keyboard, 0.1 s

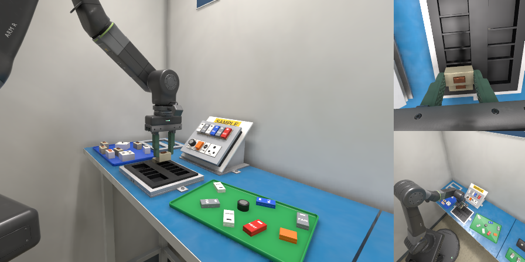R -103 186 642, 0 100 0, -76 0 -65, 43. Camera 248, 1 17 98, 100 -4 0

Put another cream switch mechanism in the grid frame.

> a1 f4 w1 x10
